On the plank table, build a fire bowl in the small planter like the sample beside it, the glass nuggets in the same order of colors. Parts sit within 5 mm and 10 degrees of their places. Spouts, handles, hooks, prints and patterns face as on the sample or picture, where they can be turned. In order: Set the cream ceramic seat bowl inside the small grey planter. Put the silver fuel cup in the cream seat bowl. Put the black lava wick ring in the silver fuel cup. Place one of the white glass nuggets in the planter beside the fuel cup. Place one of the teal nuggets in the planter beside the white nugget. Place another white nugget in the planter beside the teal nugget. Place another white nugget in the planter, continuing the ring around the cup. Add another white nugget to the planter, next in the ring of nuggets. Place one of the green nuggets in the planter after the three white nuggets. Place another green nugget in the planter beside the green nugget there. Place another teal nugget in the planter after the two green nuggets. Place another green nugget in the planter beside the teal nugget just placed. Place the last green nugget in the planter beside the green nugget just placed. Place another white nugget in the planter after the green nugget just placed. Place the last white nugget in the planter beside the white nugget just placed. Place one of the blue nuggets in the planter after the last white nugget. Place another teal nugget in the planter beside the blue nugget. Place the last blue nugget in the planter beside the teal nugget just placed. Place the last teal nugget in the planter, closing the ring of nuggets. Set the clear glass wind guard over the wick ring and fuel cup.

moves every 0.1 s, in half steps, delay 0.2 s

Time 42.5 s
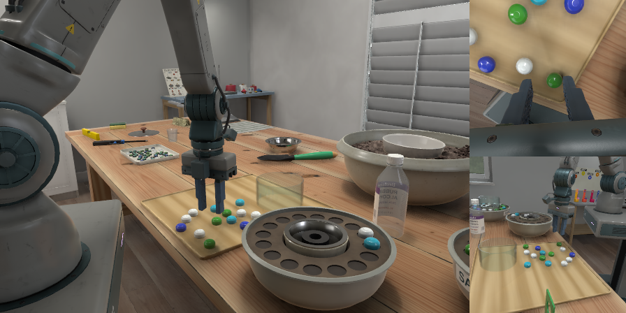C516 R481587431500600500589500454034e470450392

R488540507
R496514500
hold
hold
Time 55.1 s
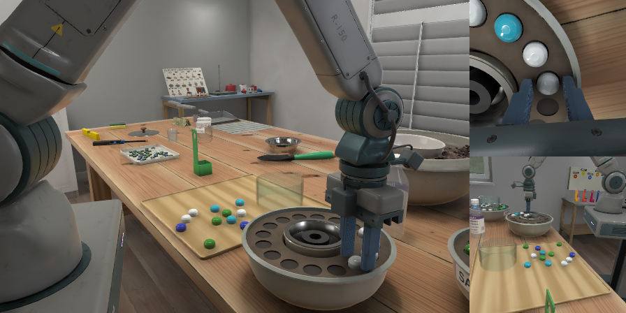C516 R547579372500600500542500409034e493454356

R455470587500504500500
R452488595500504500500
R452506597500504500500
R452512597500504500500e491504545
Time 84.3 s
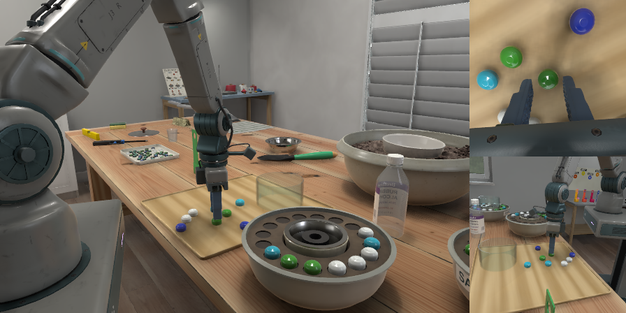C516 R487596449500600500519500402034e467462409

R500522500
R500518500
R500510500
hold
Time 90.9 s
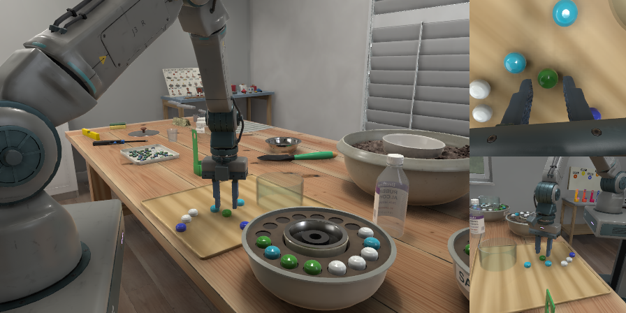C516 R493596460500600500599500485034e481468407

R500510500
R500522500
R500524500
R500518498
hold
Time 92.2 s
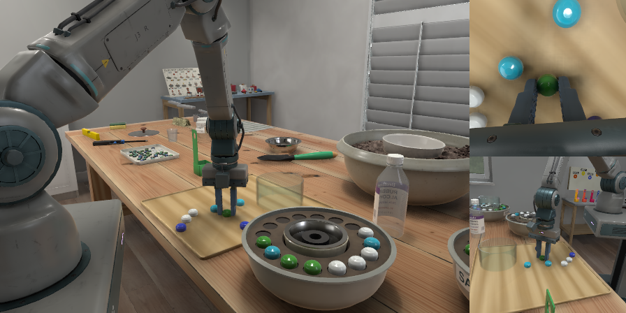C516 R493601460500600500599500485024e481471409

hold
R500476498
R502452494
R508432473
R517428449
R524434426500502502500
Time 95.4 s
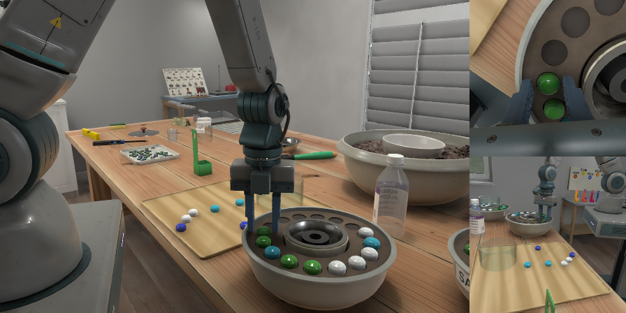C516 R511577400500600500598500481034e479445364

R431486582500512500500
R427506587500512500500
R427522587500514502500
R429526587500514502500e498520564
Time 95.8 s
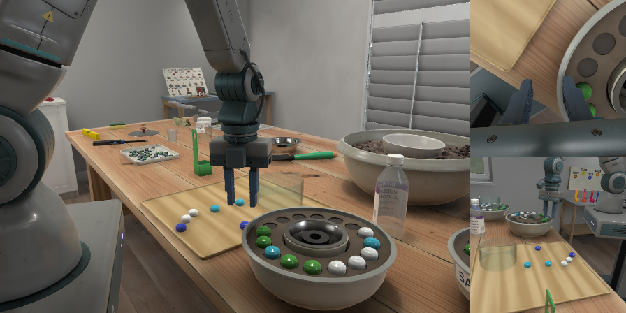C516 R499573414501600500596499473034e471443371

R429530587500512500500
R429530587502512500500
R429530587502512500500
R431532584500512500500
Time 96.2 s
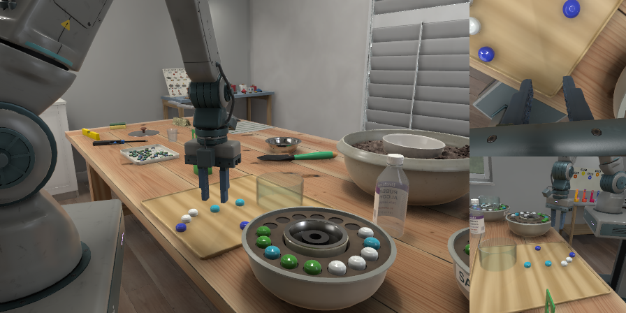C516 R484579433500600500593500464034e470447386

R433542580500514500500
R438554574502514500500
R457560551502512502500
R476560528500508502500
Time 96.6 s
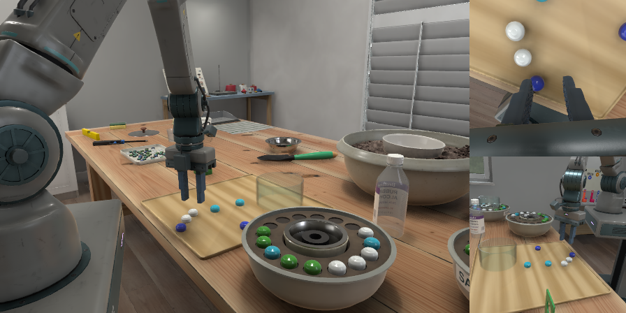C516 R470588449500600500589499455034e465455402

R491538511500506500500
R498514504
hold
hold
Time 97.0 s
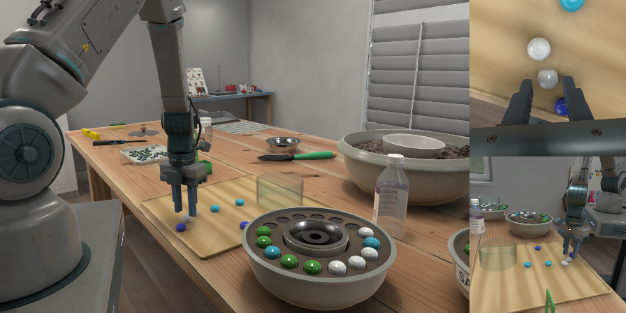C516 R467596453500600499587500451034e464460410

hold
hold
R500510498
R500522500
R500524500
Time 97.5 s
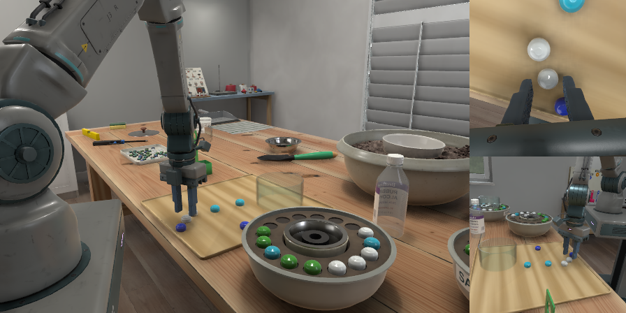C516 R467596453500600500587500451034e464461410

R500518500
hold
R500504500
R500500500
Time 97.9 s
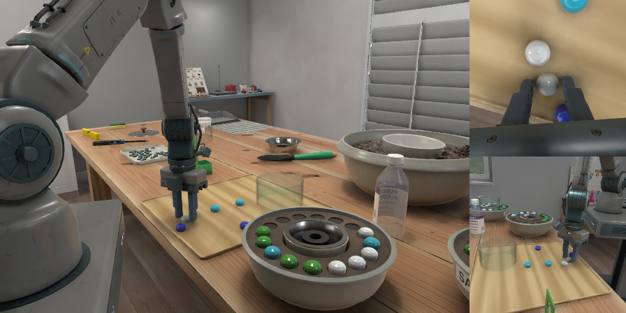C516 R467600453500600500587500451034e464463413

hold
R500498500500500500466
hold
R500500500
hold
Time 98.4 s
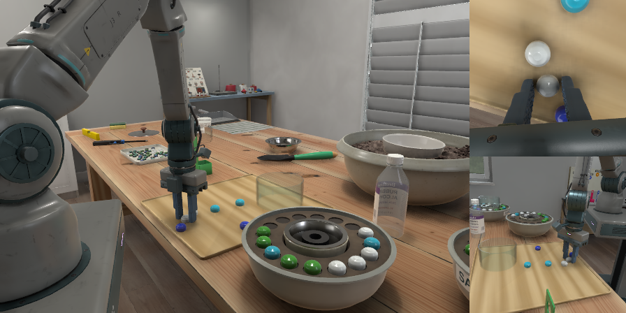C516 R467600453500600500587500451025e464463413

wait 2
R502478498
R507454492
R526436474
R545434455500502500500
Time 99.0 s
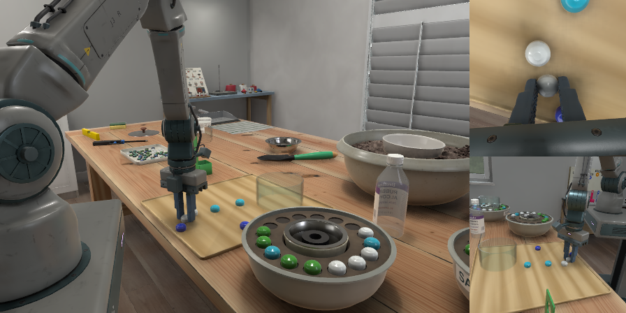C516 R467598453500600500587500451023e464460410

R563442442
R570454434500502500500
R574466431500502500500
R574468429
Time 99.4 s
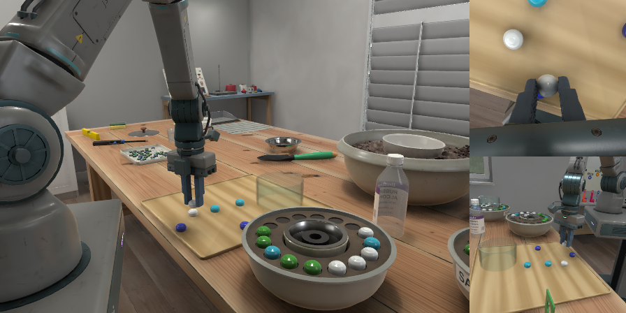C516 R475586445500600500587500450023e467453399

R576470429500502500500
R576470429
R576470429498504500500
R576470429
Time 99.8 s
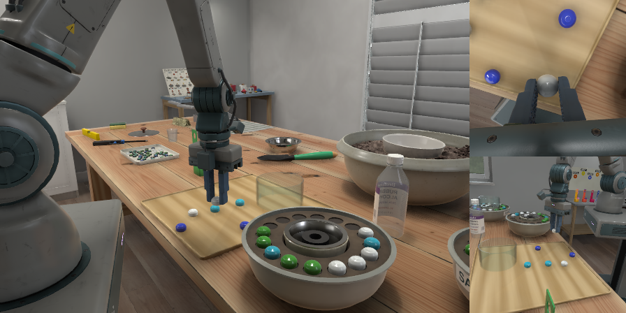C516 R493579429500600501586500449023e473447381

R576478429
R574490429500502500500
R561516442
R543542457500502500500
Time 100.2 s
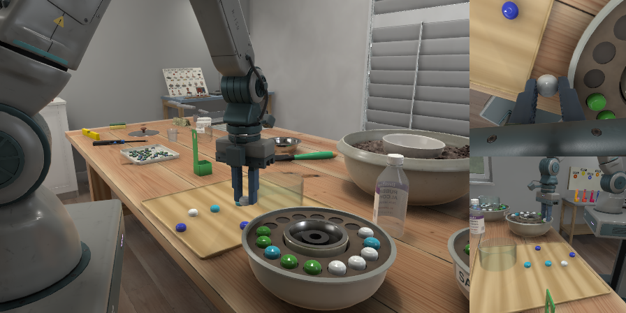C516 R508573414500600500585500448023e476445371

R523546479
R508534494
R500516500
hold
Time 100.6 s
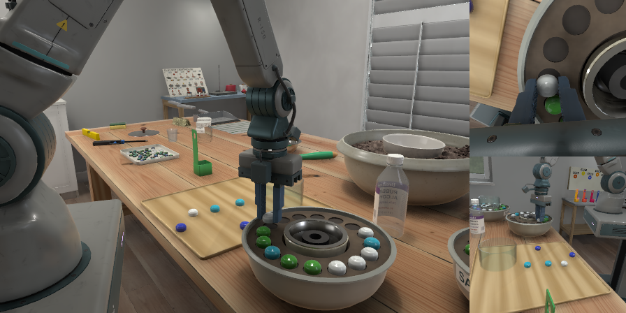C516 R516581407500600500584501446023e483449370

hold
R500500500500500500510
hold
hold
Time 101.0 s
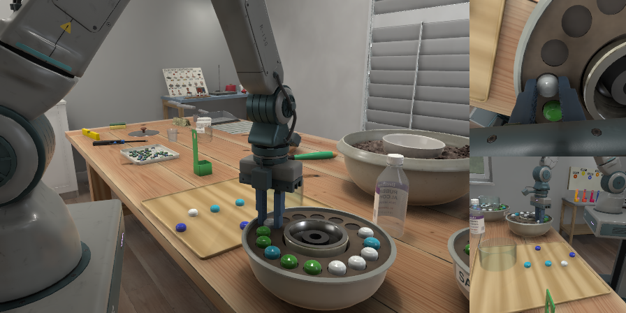C516 R516582407500600500585500447023e484449371

hold
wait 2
R498476502500504500500
R491452511500508500500
R468446538500510500500
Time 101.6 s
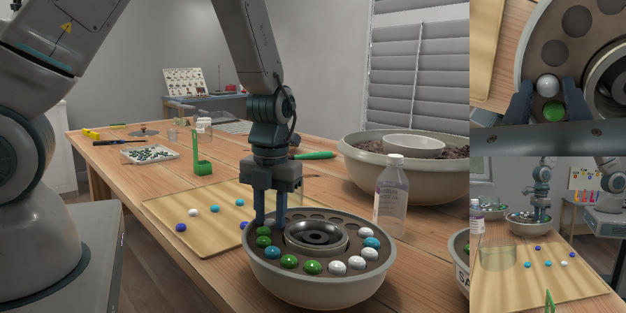C516 R516581407500600500584500446033e483449370

R446460567500512500500
R431484584500514500500
R427506587500514500500
R427522587500514500500
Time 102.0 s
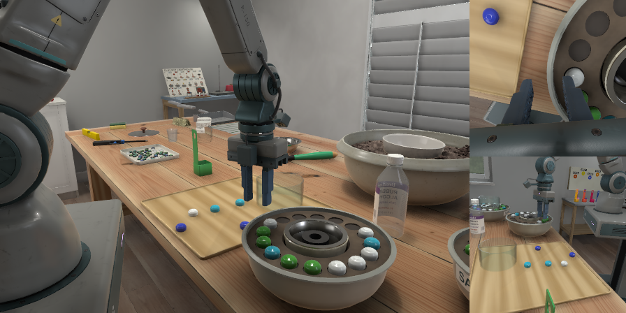C516 R506572419500600500579500439033e474445374

R427528589500514500500
R425528589500516500500
R427530587500516500500
R427530587502514502500
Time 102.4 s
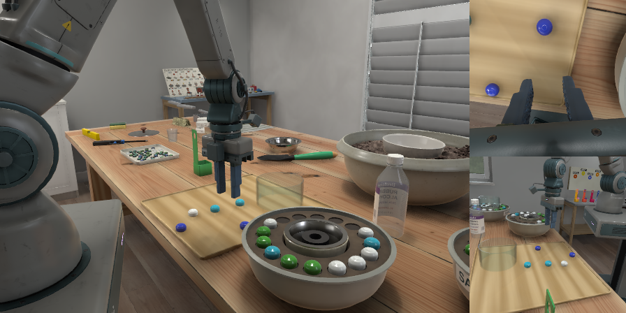C516 R491577437500600499572499431033e470448388

R429532587502514502500e480534565
R433542582500514500500e480540569
R438554574500514500500e476546574
R455560553502512500500e482546565
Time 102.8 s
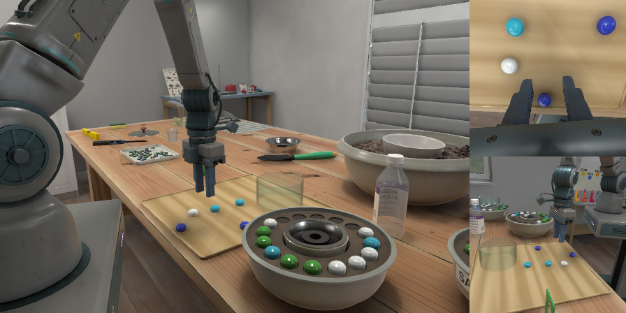C516 R477584454500600499564500424033e465455403

R476560530502512500500
R491538511
R498516502
hold
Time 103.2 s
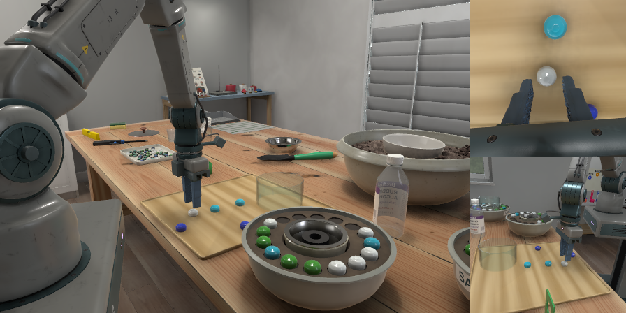C516 R470596462500600500558500419033e463464414

hold
R500510500
R500520500
R500524500
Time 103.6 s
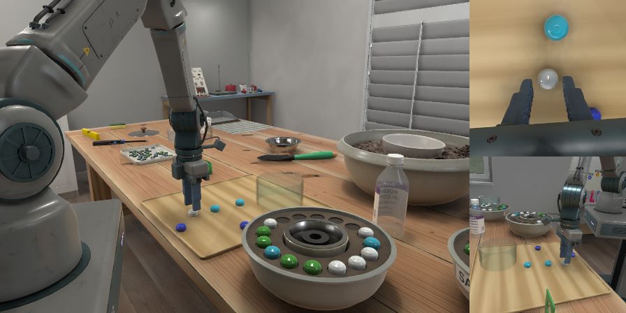C516 R470596462500600500558500419033e463464414

R500518500
hold
hold
hold
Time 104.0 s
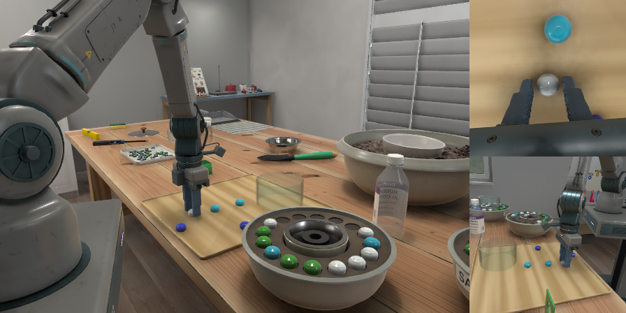C516 R470600462500600500558500419033e463467416

R500500500500500500467
hold
hold
hold
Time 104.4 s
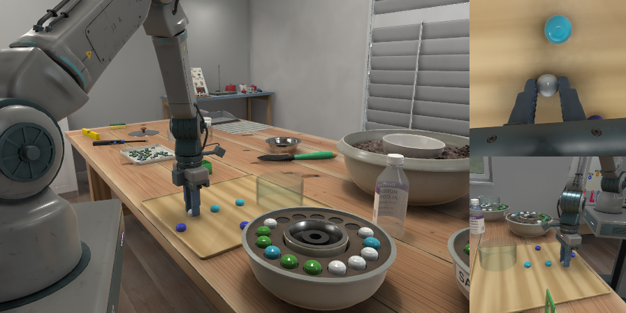C516 R470600462500600500558500419024e463467416

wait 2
R504476496
R509452491
R530434472
R549434451
R568444436
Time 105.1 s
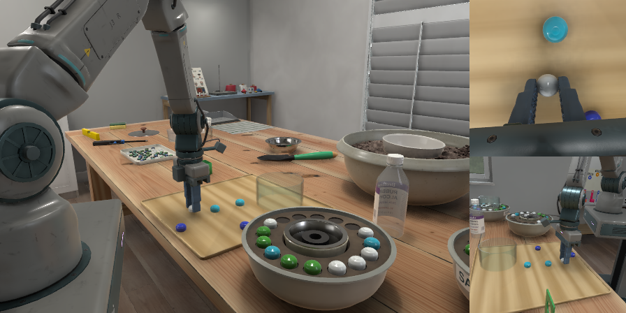C516 R472594461500600500558500419024e463461411

R574456429
R578466427
R580468427
R580470425
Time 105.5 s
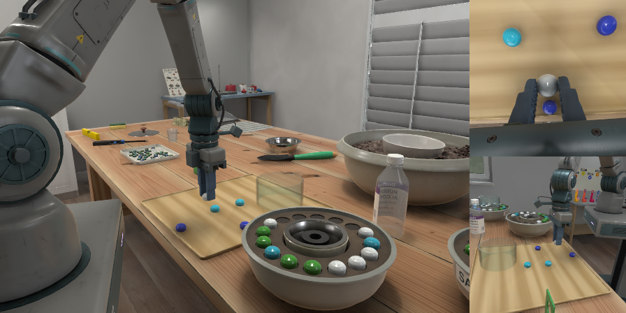C516 R483584450500600500558500419024e468454400

R580470425498502500500
R580470427
R580472427
R580476425
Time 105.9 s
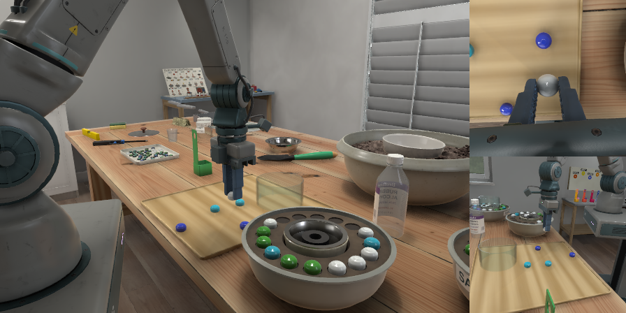C516 R500578434500600500558500419024e474450387

R578486425
R566514438
R549540455
R529548476500500498500
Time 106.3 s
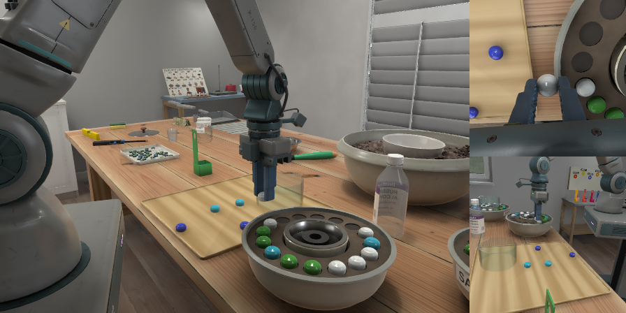C516 R518573417500600500558500418024e480448375

R509536491
R500518498
hold
R500500500
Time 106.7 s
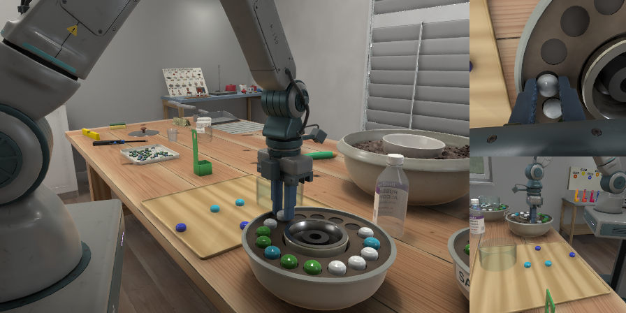C516 R523581413500600500558500418024e485452376

hold
R500500500500500500510
R500500500
hold
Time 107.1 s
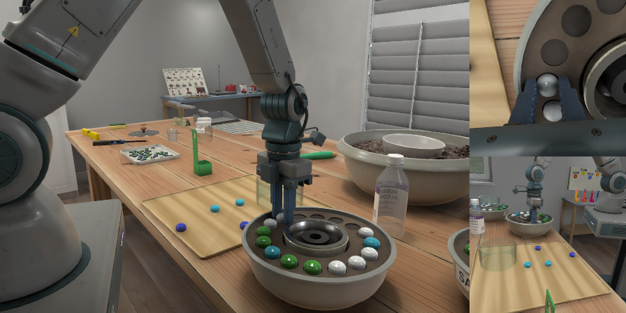C516 R523582413500600500558500418032e485452376

hold
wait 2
R498478502500504500500
R494458506500508500500
R480450529500512500500
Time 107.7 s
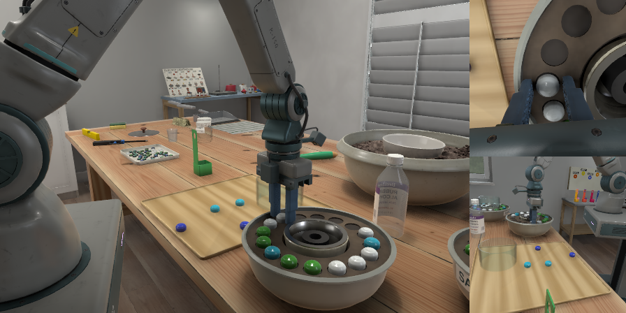C516 R523582413500600500557500418034e484452376

R465462554500514500500
R455490575500516500500
R451518579500518500500
R451540577500518502500
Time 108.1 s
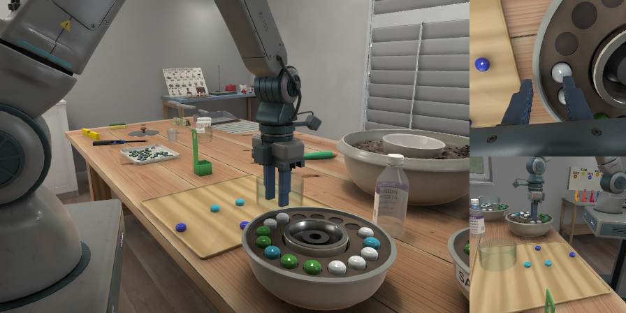C516 R518573421501600500550500413034e478448379

R453552575500516500500
R458566563500516500500
R465574552502516500500
R480572531502516500500
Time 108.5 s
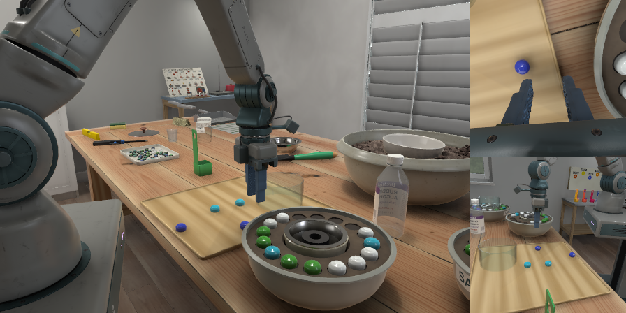C516 R509580435500600500540500408034e477453389

R491560515500512500500
R498536504500508500500
hold
hold
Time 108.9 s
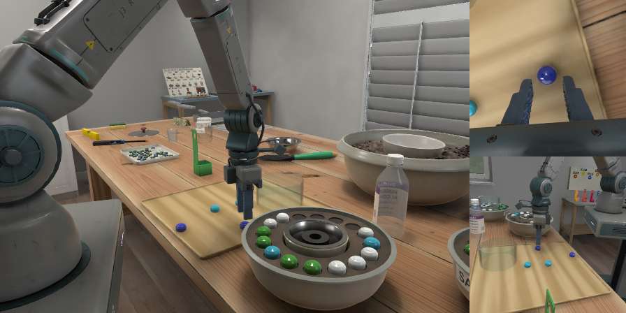C516 R504594442500600499530499405034e479462401

hold
R500510500
R500522498
R500524500
